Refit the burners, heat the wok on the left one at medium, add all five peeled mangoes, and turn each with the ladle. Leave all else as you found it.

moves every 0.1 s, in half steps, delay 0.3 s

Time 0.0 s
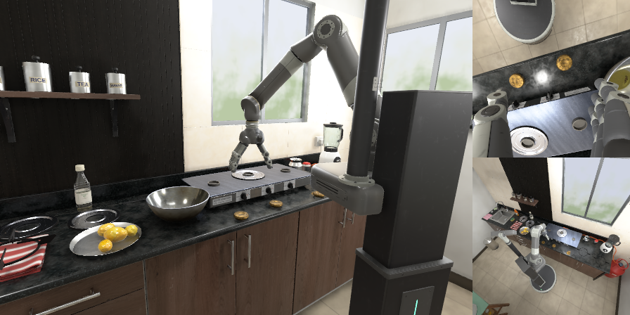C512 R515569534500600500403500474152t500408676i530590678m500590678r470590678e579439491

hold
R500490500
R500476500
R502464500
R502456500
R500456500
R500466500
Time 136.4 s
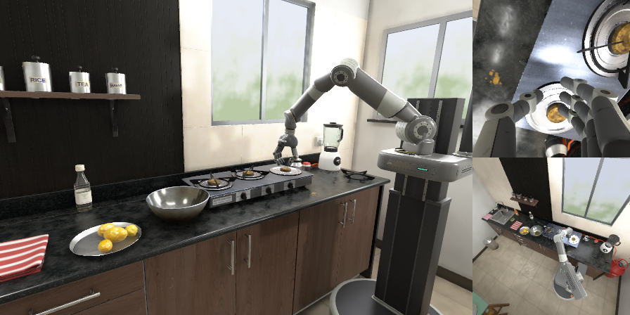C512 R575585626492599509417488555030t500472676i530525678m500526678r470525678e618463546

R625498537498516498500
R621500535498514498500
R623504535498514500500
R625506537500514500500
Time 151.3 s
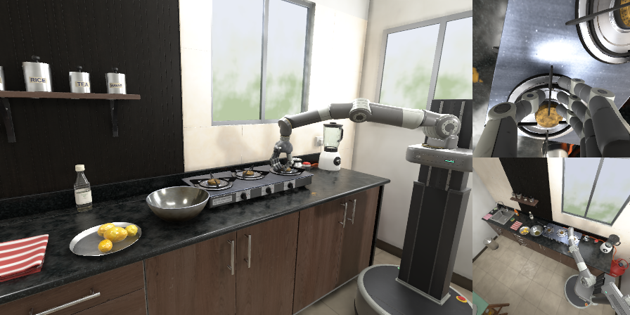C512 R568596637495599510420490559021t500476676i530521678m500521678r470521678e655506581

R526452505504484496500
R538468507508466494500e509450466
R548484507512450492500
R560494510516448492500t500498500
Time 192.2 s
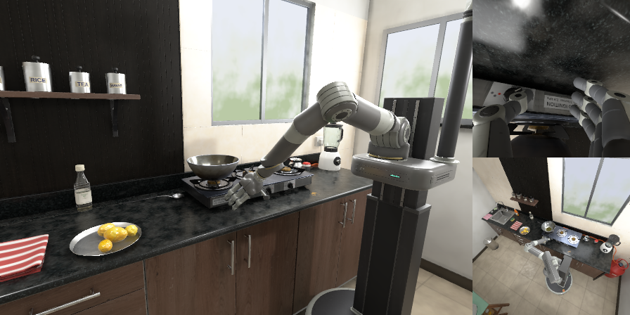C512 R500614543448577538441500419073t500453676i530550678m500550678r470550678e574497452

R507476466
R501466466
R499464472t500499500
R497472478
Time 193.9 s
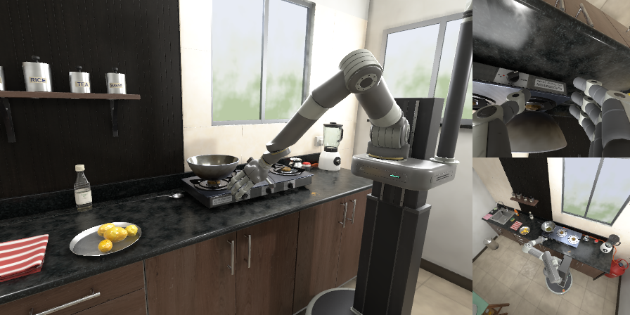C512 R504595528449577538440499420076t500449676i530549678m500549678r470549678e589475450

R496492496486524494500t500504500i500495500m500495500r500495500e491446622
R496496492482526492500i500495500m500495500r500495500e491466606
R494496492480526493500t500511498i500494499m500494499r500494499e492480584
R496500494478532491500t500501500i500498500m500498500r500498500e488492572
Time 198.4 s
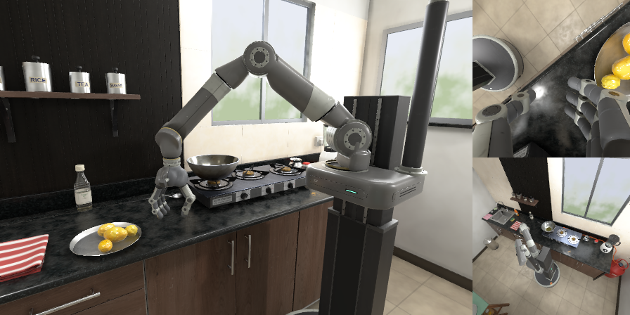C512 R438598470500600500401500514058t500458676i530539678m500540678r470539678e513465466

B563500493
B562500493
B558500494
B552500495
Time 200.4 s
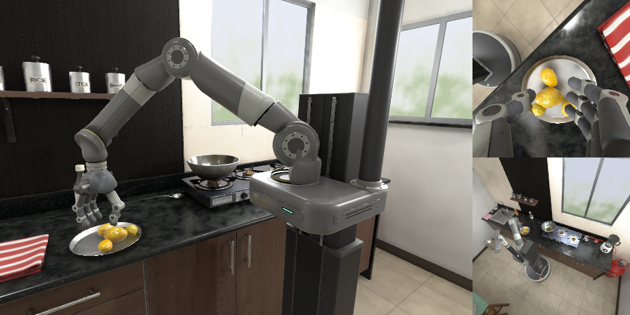C512 R381598456500600500402500518058t500458676i530539678m500540678r470539678e460471441

R489498526
hold
hold
R502500498500502500500
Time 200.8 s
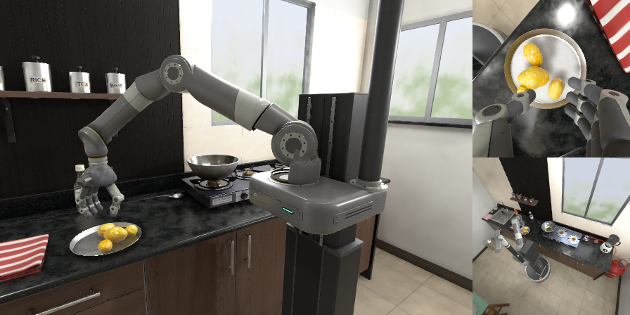C512 R374598471501600500402501518058t500458676i530539678m500540678r470539678e456479449

hold
hold
hold
hold
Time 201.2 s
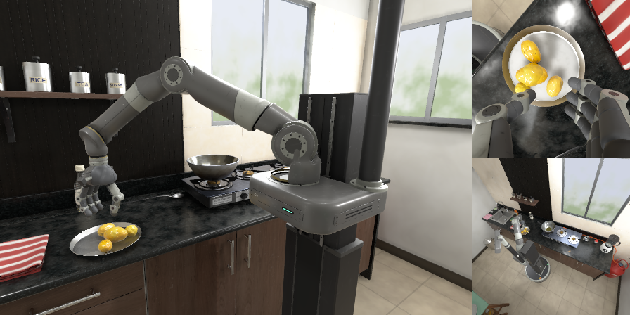C512 R373598472500600500402500519058t500458676i530539678m500540678r470539678e456480449

hold
R498498498
hold
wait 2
R498518512502488510500t500498500i500503500m500503500r500503500
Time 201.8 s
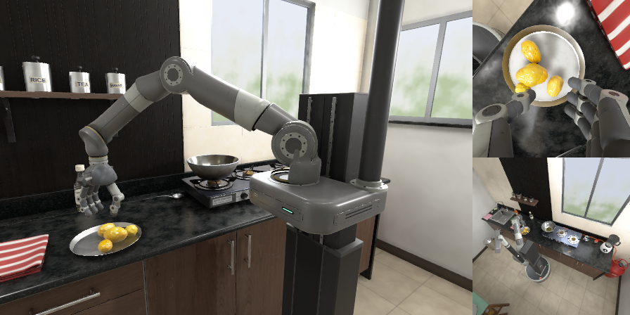C512 R374598472500600500402500519058t500458676i530539678m500540678r470539678e456480449

R495538522502478518500
R495550526501478520500t500498500m500502500
R493554522502482518500i500501500r500501500
R496554512502490510500
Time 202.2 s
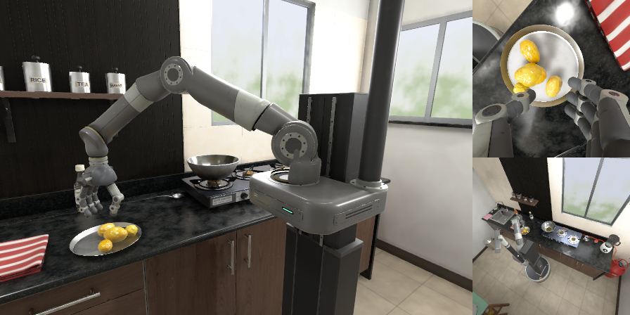C512 R373599473497600501401497515059t500458676i530540678m500540678r470540678e456479450

R498550504500496504500
R498544502
R500538500500500500500t500502500i500497500m500497500r500497500
R502524498500500490500t500503500i500498500m500498500r500498500
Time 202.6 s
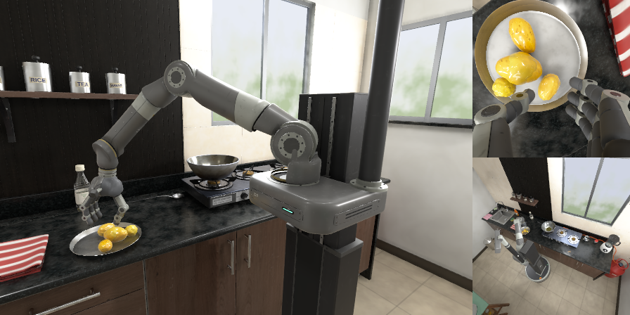C512 R372611478486599500401486502062t500456676i530542678m500542678r470542678e457482456

R504510498501500480500i500497500m500497500r500497500
R506502500500500486500t500503500
R508500500t500505499i500497499m500497499r500497499
R508498500t500502500i500499500m500499500r500499500
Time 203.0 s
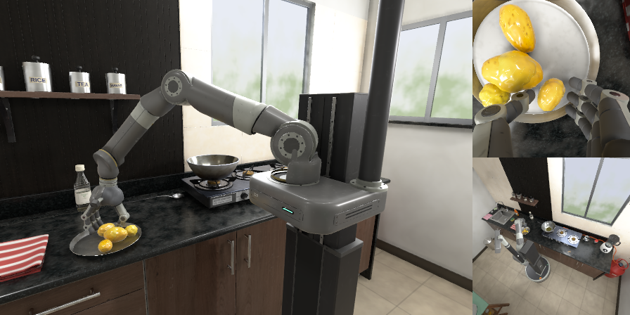C512 R372619478489599500401489502059t500457676i530540678m500540678r470540678e454489457

Ri500499500m500499500r500499500
Rt500499500
Rt500504500i500496500m500496500r500496500
Rt500512500i500488500m500488500r500488500
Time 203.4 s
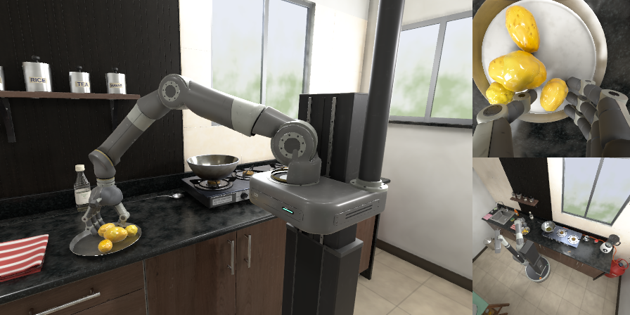C512 R373619478495600500400495502053t500461676i530538678m500538678r470538678e453491456

R500500500i500488500m500488500r500488500
Rt500512500i500488500m500488500r500488500
Rt500504499i500499500m500497499r500499500
Rt500508498i500497499m500494498r500499499
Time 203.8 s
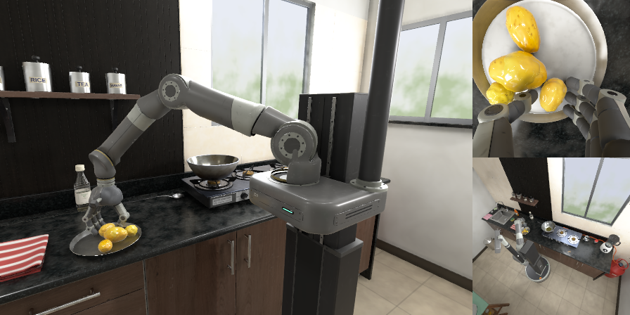C512 R373619478495600500400495502046t500464676i530534678m500534678r470534678e453491455

Rt500509497i500496498m500493498r500499499
Ri500495499
Rt500508498r500499500
hold
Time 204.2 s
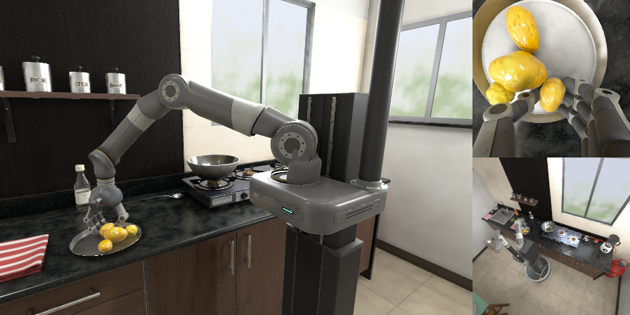C512 R373619478495600500400495502040t500468677i530529679m500532679r470526678e452491455

R500498500500500498500
R500490500500500492500
R498480500500500486500
R496472500500500482500
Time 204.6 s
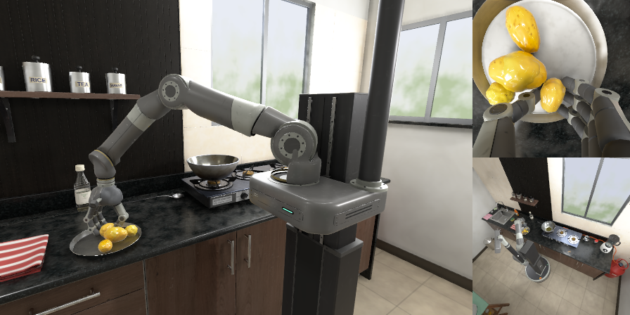C512 R373619478495600500400495502038t500470676i530528678m500532679r470524677e452491455

R498470502501500480500
R498474500499500480500
R498476500498500484500
R500486500500500490500
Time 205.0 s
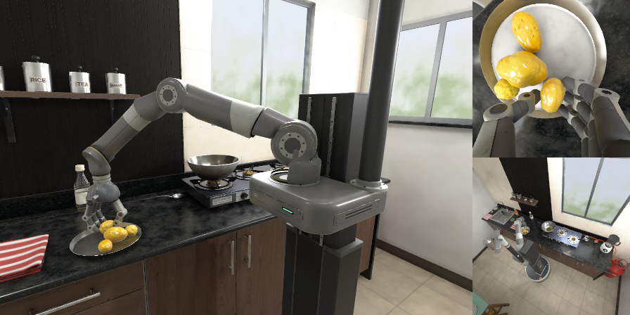C512 R373615478505600500400505502038t500470676i530528679m500532679r470524677e451495454

R500494498
hold
hold
R502480502
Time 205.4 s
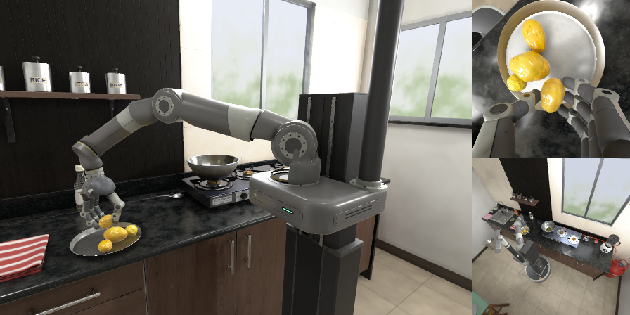C512 R373611478516599500401516502038t500470676i530528679m500532679r470524677e448502452

R502456502
R504436504500502500500
R508424506500504500500
R512410510500506500500
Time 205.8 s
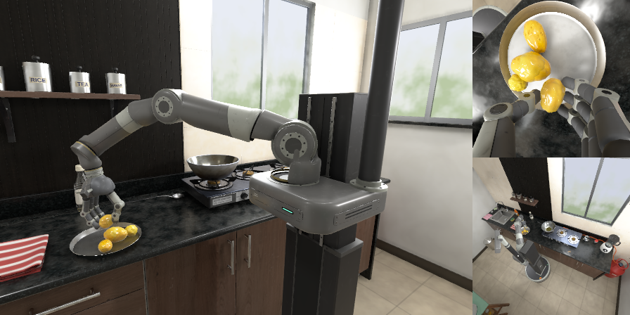C512 R373609478517599500401517502038t500470676i530528679m500532679r470524677e448501452

R514398512500508500500
R516396514500510500500
R518398516500510500500
R525404525498510500500
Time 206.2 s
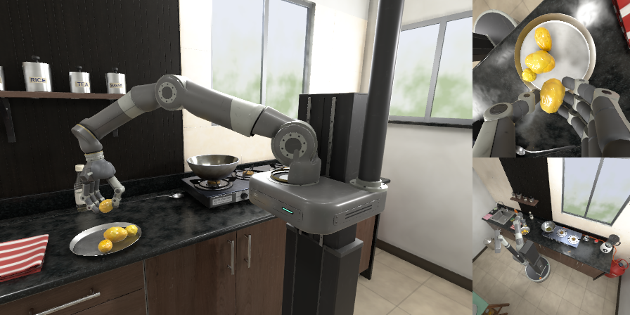C512 R374592479516599500401516505038t500470676i530528679m500532679r470524677e452490451

R535408535500510500500
R549420547500510500500
R559434556500510500500
R566454566500510498500e545456527
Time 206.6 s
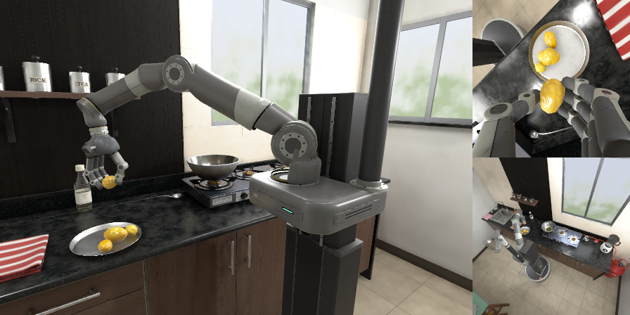C512 R378570483514599498402515512038t500470676i530528679m500531679r470524677e458477452

R570470570500510498500e543464529
R572484574500510500500
R574492572500508500500
R576496572500508500500
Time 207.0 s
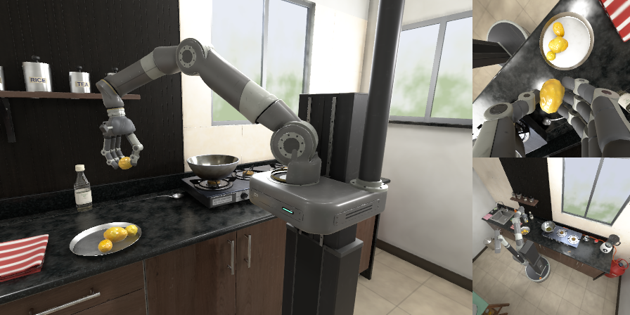C512 R391555496514599498403514520038t500470676i530528679m500531679r470524677e468465455

R576500574500510500500
R576500574500510500500
R576498574500508500500
R574498574502508500500
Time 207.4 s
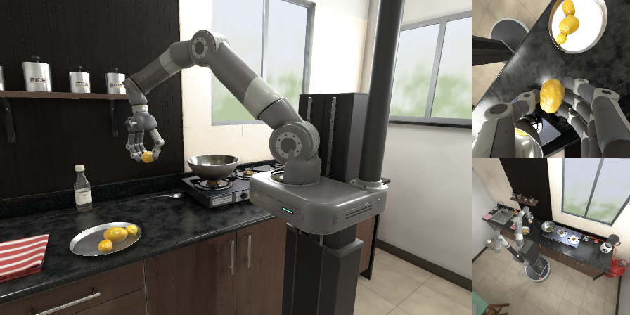C512 R408553512513599497404513526038t500470676i530528679m500531679r470524677e478458461

R574500574502508500500
R574498572500508500500
R576498572500508500500
R572498570502508502500
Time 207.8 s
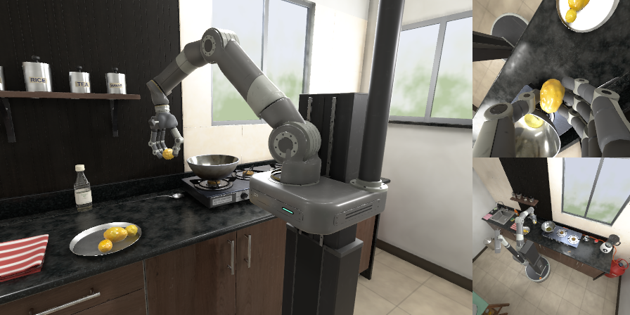C512 R425553529512599496406513533038t500470676i530528679m500531679r470524677e485455466

R568500568502508502500
R570500568500508500500
R572500570500506500500
R574502574502506500500
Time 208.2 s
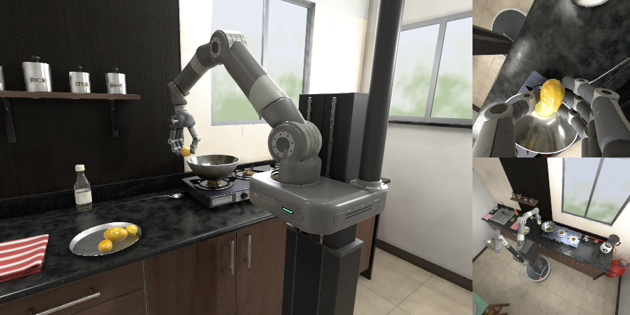C512 R441553545511599496409512539038t500470676i530528678m500531679r470524677e491455473

R574504572502506500500
R570508570500508500500
R564514564500510502500
R551522549502510502500
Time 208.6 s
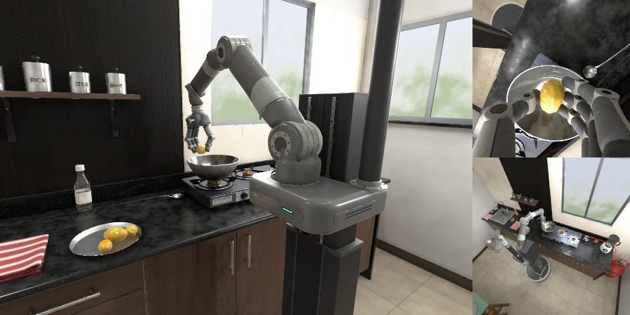C512 R455553559510599495410511543038t500470676i530528678m500531679r470524677e495457481

R537528533502508500500
R523540521
R514550514
R508554508
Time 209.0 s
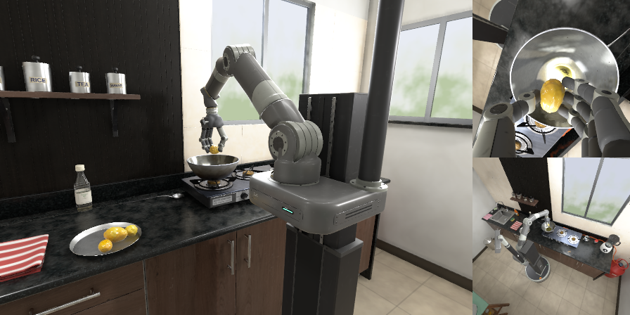C512 R471556575509599495414510550038t500470676i530528678m500531679r470524677e499462489

R504554502e504514516
R502554500e504514514
R500556500e496518512
R498556498
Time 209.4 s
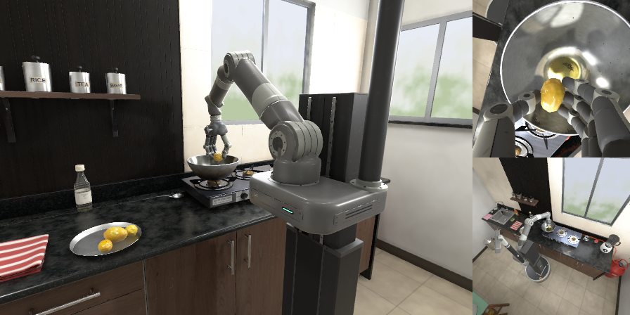C512 R475567578509599495415511551038t500470676i530528678m500531679r470524677e499467494

R498554498
R500548500
R502538500
R502520500
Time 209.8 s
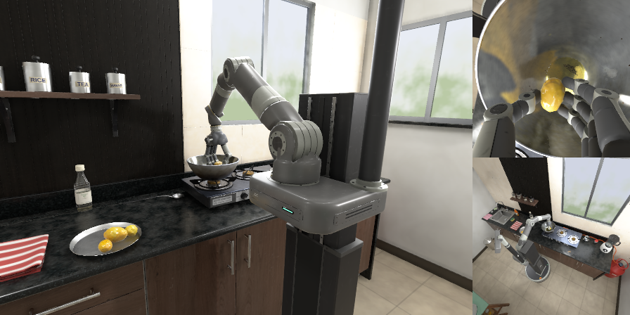C512 R475580578509599495415511551038t500470676i530528678m500531679r470524677e499471497

hold
hold
R500500500
hold
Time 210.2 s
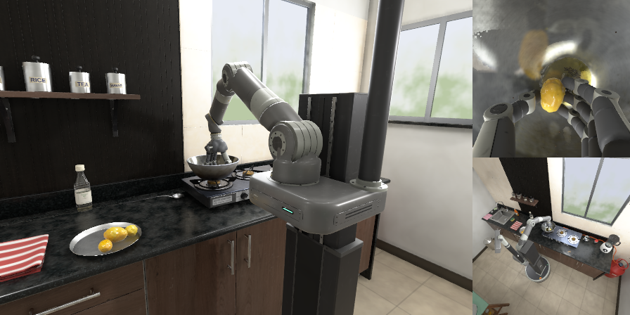C512 R475588578509599495415511551038t500470676i530528678m500531679r470524677e498475499

hold
hold
hold
hold
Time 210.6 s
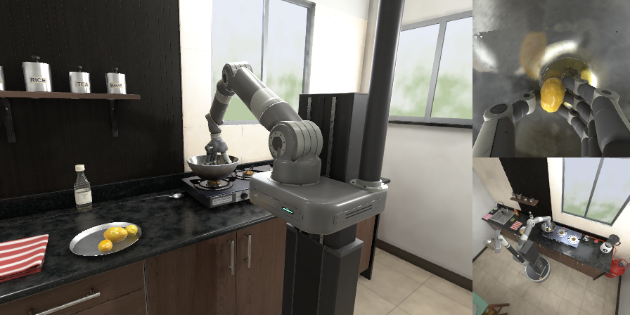C512 R475588578509599495415510551038t500470676i530528678m500531679r470524677e498475499

hold
hold
hold
hold
